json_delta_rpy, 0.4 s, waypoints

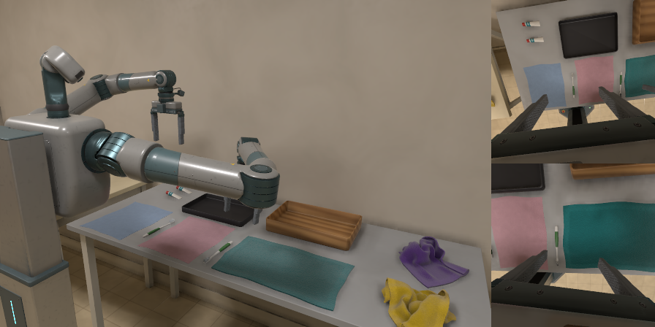R 417 -459 979, -4 9 -100, -18 -98 -8, 128. L 521 -40 1197, 0 0 -100, 0 -100 0, 128. Base. Camera -642 -1046 1532, 85 45 -28, 47 -88 1

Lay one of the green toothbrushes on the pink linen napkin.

{"right": {"position": {"x": 45.0, "y": 83.5, "z": -42.1}, "rotation": {"roll": -5.0, "pitch": -2.1, "yaw": 10.5}}, "left": {"position": {"x": -0.1, "y": 0.1, "z": 0.1}, "rotation": {"roll": -0.1, "pitch": 0.0, "yaw": 0.0}}, "base": {"forward": -0.1, "left": -0.2, "turn_left": 0.0}}
